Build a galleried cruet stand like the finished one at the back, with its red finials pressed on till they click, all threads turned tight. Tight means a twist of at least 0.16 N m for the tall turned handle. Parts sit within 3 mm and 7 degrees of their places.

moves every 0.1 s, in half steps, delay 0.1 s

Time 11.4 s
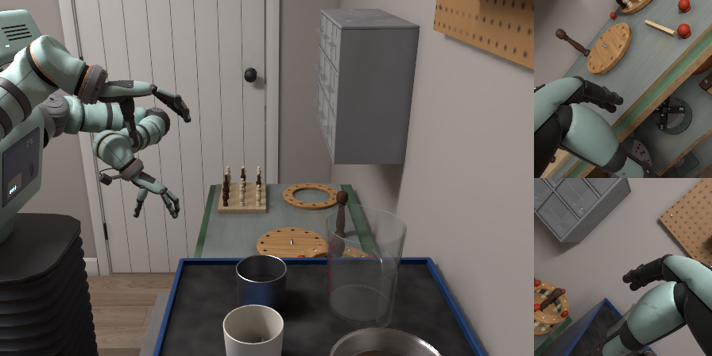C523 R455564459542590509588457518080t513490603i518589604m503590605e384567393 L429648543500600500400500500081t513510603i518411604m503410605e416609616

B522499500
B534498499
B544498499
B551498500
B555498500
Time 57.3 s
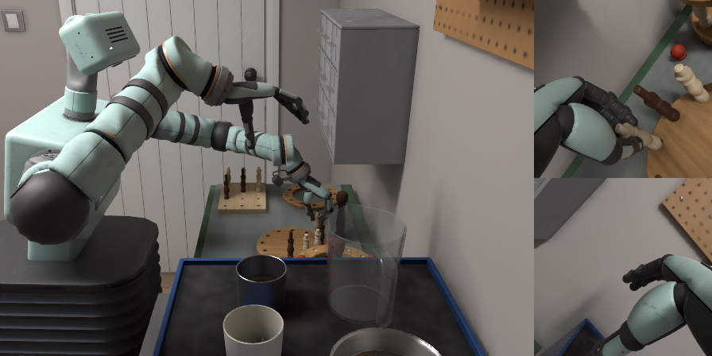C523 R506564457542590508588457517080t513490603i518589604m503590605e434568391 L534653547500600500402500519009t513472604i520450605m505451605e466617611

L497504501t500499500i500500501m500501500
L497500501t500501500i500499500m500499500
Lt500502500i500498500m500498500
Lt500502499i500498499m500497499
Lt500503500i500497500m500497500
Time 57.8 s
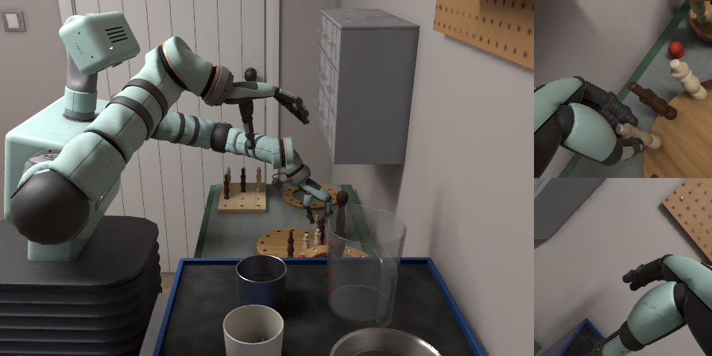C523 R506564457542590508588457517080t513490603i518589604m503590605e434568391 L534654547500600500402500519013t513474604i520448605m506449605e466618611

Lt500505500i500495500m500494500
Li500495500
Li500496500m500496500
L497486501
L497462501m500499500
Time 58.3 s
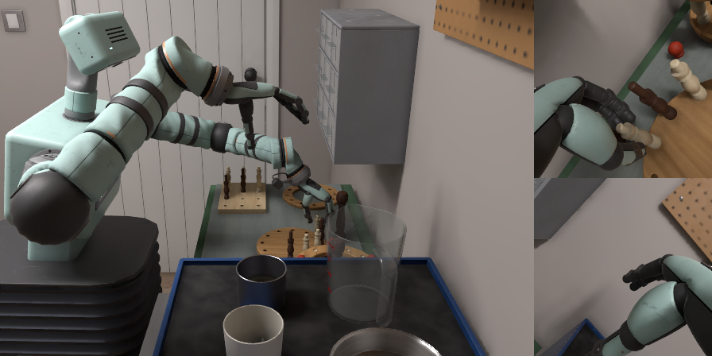C523 R506564457542590508588457517080t513490603i518589604m503590605e434568391 L534654547500600500402500519024t512479604i520443605m506443605e466617611

L489452519
L473456547
L459470571500502500500
L452486586
L449498591
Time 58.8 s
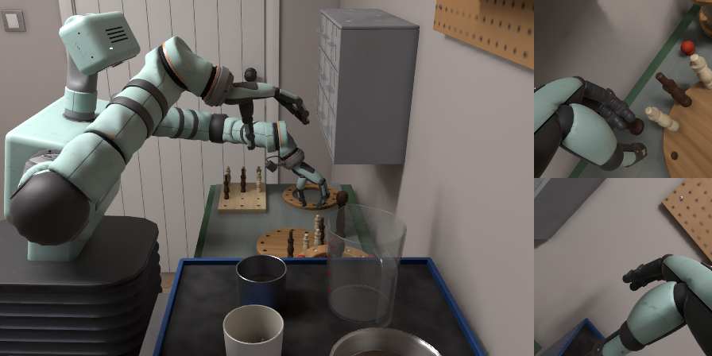C523 R506564457542590509588457517080t513490603i518589604m503590605e434568391 L528645558501600500402501520024t512479604i520442605m506442605e458612624

L447500590499502502500
L447500592
L448502593
L449502591502502501500
L447500590
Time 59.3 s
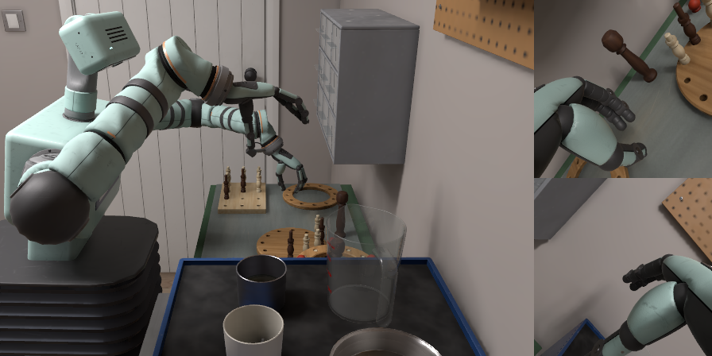C523 R506564457542590508588457517080t513490603i518589604m503590605e434568391 L515645583500600500402500521025t512479604i520442605m506442605e436603643

L447500590499502502500
L447500590
L448500588500502500500
L448502588
L454508582
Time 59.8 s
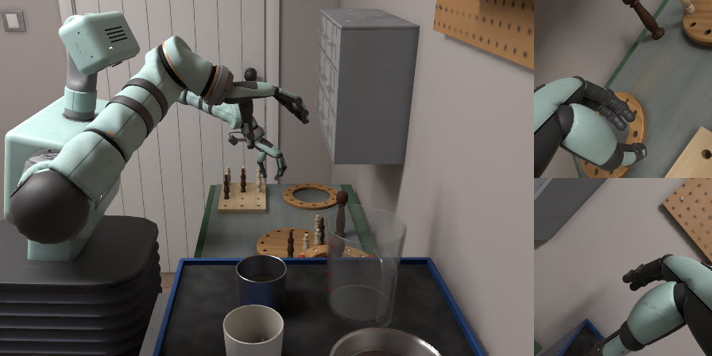C523 R506564457542590508588457517080t513490603i518589604m503590605e434568391 L501646609500600500403501523025t512479604i520442605m506442605e414579649

L460522569499502502500
L472534549
L487538523500500500500
L495528506
L497510501
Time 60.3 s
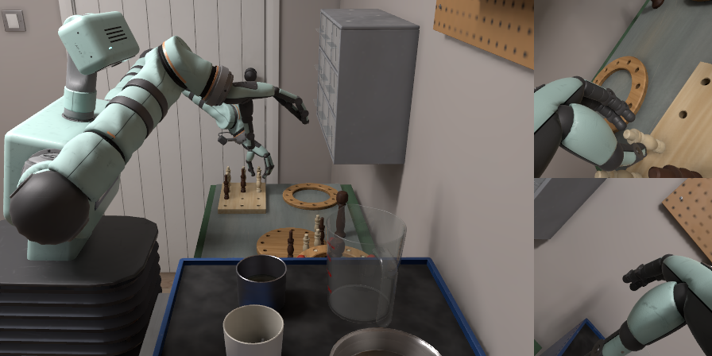C523 R506564457542590508589457517080t513490603i518589604m503590605e434568391 L494654622500600499403500524025t512479604i520442605m506442605e412573648

hold
L497496496
hold
hold
Lt500495500i500505500m500505500
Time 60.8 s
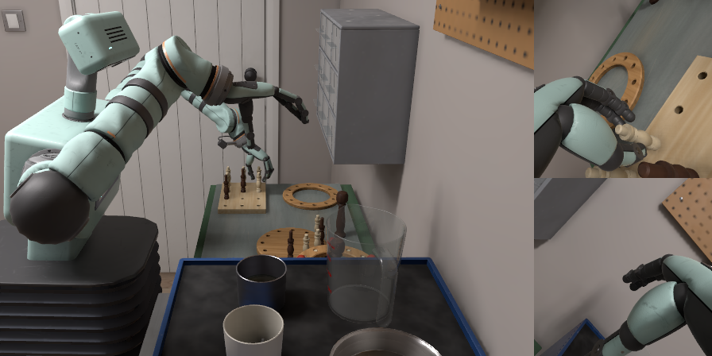C523 R506564457542590508588457517080t513490603i518589604m503590605e434568391 L494655622500600500403500524025t512479604i520442605m506442605e412573648

Lt500491500i500509500
Lt500496500i500504500
Lt500497500i500505500m500505500
Lt500497500i500503500m500505500
hold
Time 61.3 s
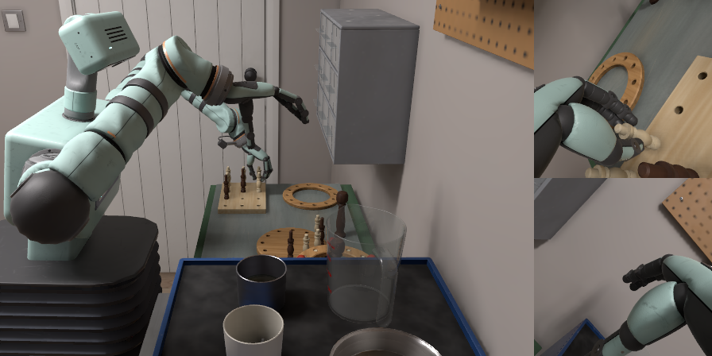C523 R506564457542590508588457517080t513490603i518589604m503590605e434568391 L494655622500600500403500524012t512473604i520449605m506449605e412573648

Lt501500500i500501500m500500499
Lt501496499i499502499m500501499
Lt501491497i499504498m499503498
Lt501490496m499504498
L498484499t500493498m500504499
L498462499i499504499
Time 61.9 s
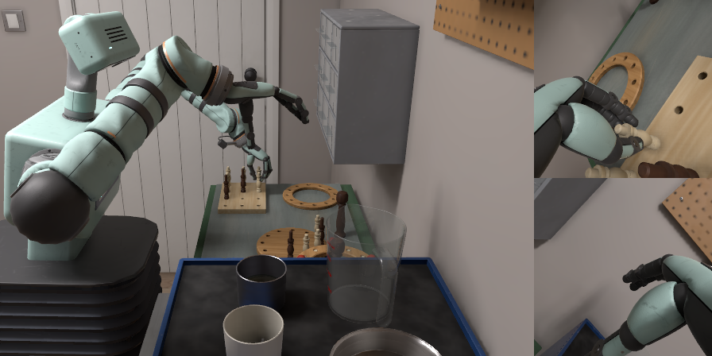C523 R506564457542590508588457517080t513490603i518589604m503590605e434568391 L494655622500600499403500524009t513471604i520450605m505450605e412572647

L500450478502496501500
L503454444500490500500
L508468419500486500500
L512484406500484500500t501492498
L513492400500482500500t501491497m499504498
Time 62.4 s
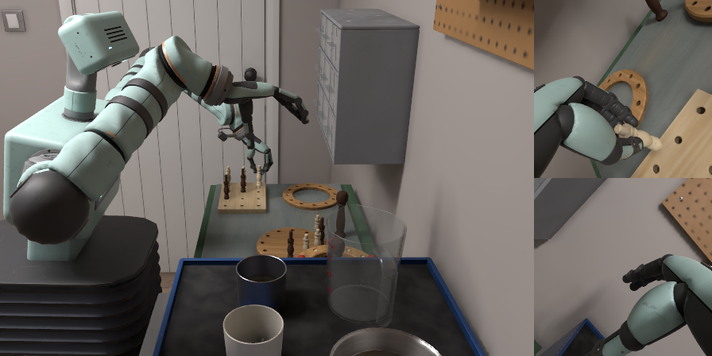C523 R505564457542590508588457517080t513490603i518589604m503590605e434568391 L495645609499600500401499516010t512472604i520451605m506450605e414579649

L513494400500482500500t501490497i499505499m499505498
L514496398501482498500
L513496395501482498500i499505498
L513496395500482500500
L512496397500482500500
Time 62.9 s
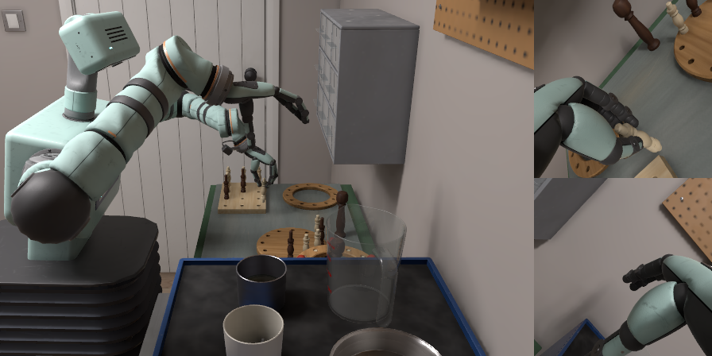C523 R506564457542590508589457517080t513490603i518589604m503590605e434568391 L499645580500600500400500499009t513472604i520451605m505450605e438606641

L511494399501482498500
L511494399500482500500
L513496400500482500500
L513496400500482500500
L511496399498482499500
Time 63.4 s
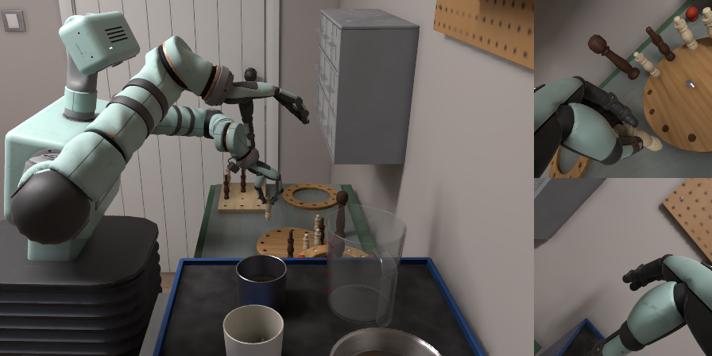C523 R506564457542590508589457517080t513490603i518589604m503590605e434568391 L503645552500600501402500482009t513472604i520451605m505450605e465611617

L511496399498482499500e561490392
L512498401498482499500t500491497e550488393
L510504407498484499500e538490398
L506516432498488499500e521506424
L501528470e502524463
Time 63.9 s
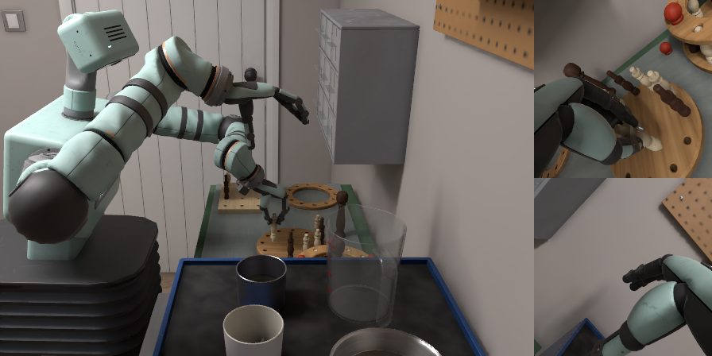C523 R506564457542590508589457517080t513490603i518589604m503590605e434567391 L506646525500600501406500466009t512472604i520451605m505450605e477608589

L498526495e494528490
L498512504e495518497
L496500503500500500500
hold
hold
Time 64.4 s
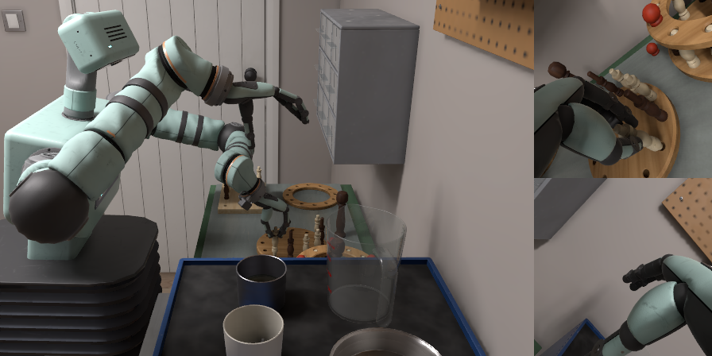C523 R506564457542590508588457517080t513490603i518589604m503590605e433567391 L506650522500600501406500465009t512472604i520451605m505450605e476611588

L499498502
L502502505
L502506505
L499508502
L497508501
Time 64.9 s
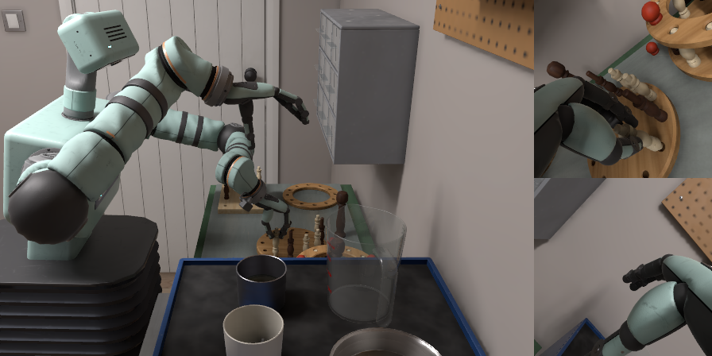C523 R506564457542590508588457517080t513490603i518589604m503590605e434567391 L507652523500600500406500465009t512472604i520451605m505450605e476613588

L497506501
L496506503t500495499i500502499m500502499
L496504503t501500500i500501500m500501500
Lt500501500i500499500m500499500
L499498502t500502500i500498500m500498500
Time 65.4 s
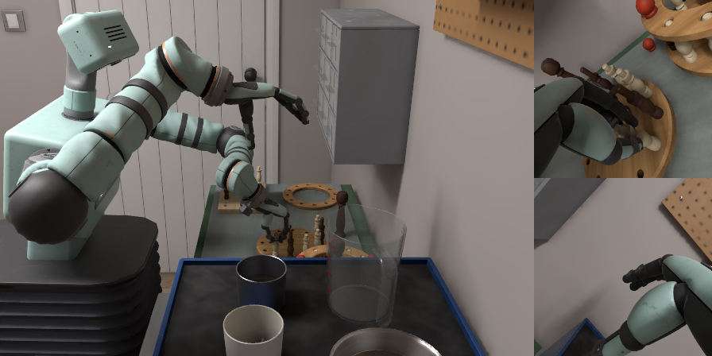C523 R506564457542590508588457517080t513490603i518589604m503590605e434567391 L507654523500600501406500465011t512473604i520450605m505450605e475614589

Lt500502500i500497500m500497500
Lt500502500i500497500m500497500
Lt500505500i500494500m500494500
hold
Li500496500
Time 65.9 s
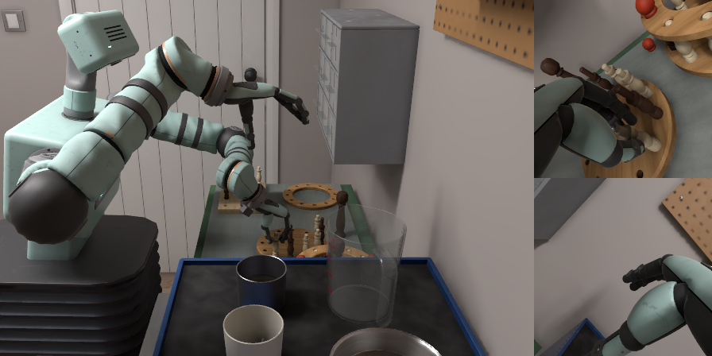C523 R506564457542590508588457517080t513490603i518589604m503590605e434567391 L507654523500600500406500465019t512477604i520445605m505445605e475614589

L496488503
L496468505
L494456522500502500500i500499500
L490464557500506500500e486492560
L486480589500512500500
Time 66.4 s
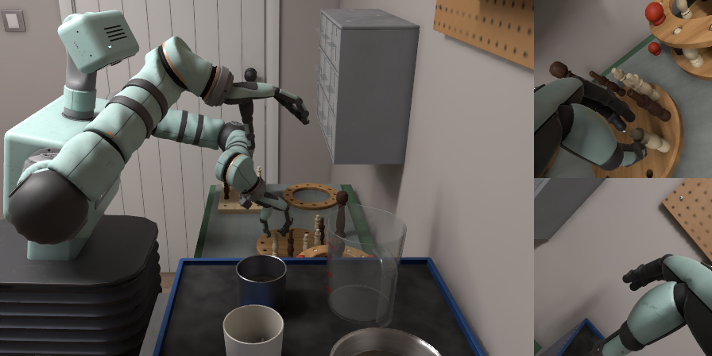C523 R506564457542590509588457517080t513490603i518589604m503590605e434567391 L506648526500600500406500466024t512479604i520442605m505442605e475611595

L483492603500514500500
L484496606500512500500
L484498606500512500500
L483496603500514500500
L483496603502514501500
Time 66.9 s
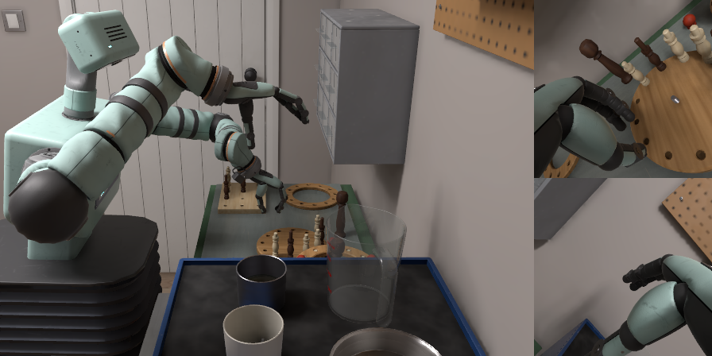C523 R506564457542590509588457517080t513490603i518589604m503590605e433567391 L503647554500600500402500478025t512479604i520442605m505442605e458612624

L485498604502512501500
L485498604500512500500e404474574
L483498603500514500500
L483498603500512500500
L483498603500512500500
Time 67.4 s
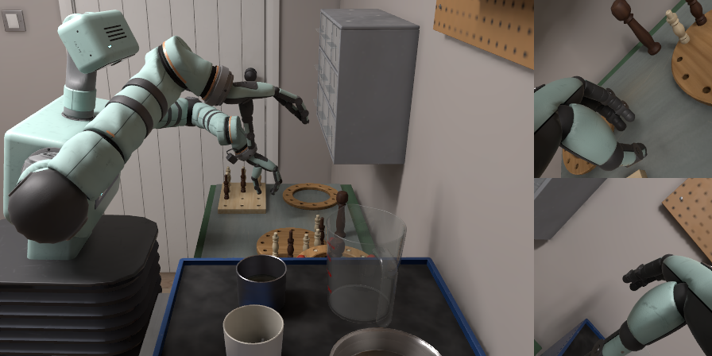C523 R506564457542590508588457517080t513490603i518589604m503590605e433567391 L499647583500600500400500491025t512479604i520442605m505442605e431601645

L484498601500514500500
L484496601500514500500
L484496601500512500500
L485498599500512500500
L485496599499514502500
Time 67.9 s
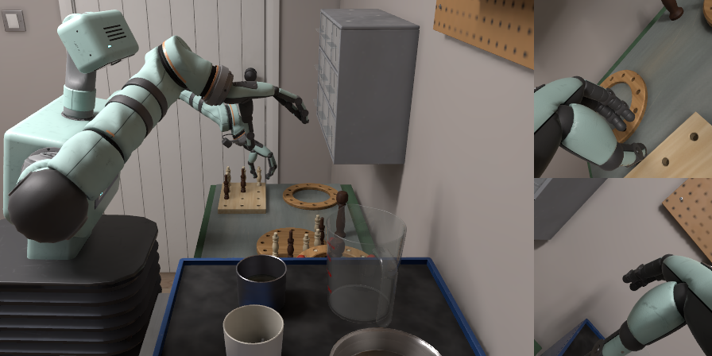C523 R506564457542590508588457517080t513490603i518589604m503590605e434567391 L496647612500600500400500503025t512479604i520442605m505442605e412573648

L484500597500514500500
L487516587501512498500
L490530566501508498500
L494536535
L497530510
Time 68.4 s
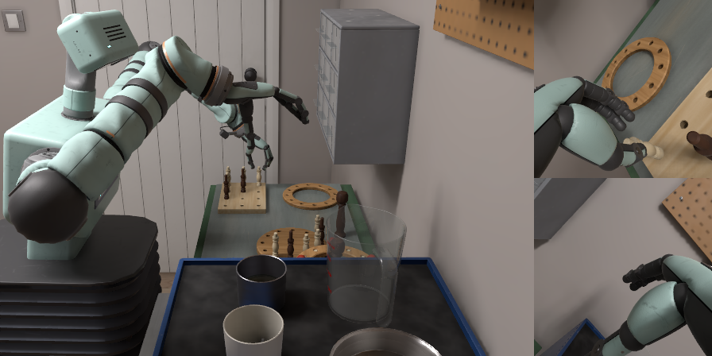C523 R506564457542590508588457517080t513490603i518589604m503590605e434567391 L493652634500600500401500513025t512479604i520442605m505442605e411567646

L498514499
hold
hold
L496496498
Lt500496500i500504500m501504500
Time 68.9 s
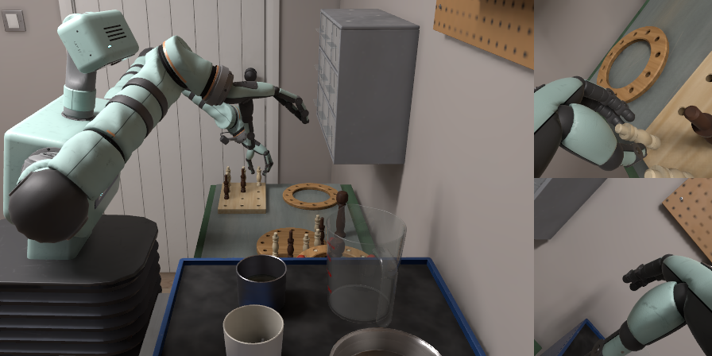C523 R506564457542590508588457517080t513490603i518589604m503590605e434567391 L493655635500600500401500513025t512479604i520442605m505442605e411569647

Li500509500m501505500
Lt500496500i500509500m500505500
Lt500496500i500505500m500505500
Li500503500m500505500
Lt500497500
